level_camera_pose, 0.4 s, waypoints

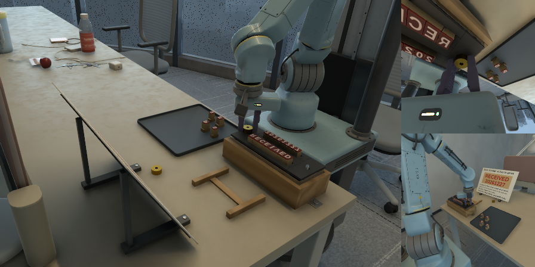R 124 376 715, 1 100 1, -100 1 4, 23. Camera 1211, 2 49 87, 100 -5 0
R531594429501600501400501504023

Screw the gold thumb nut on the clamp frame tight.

R532594431500600501442499582018
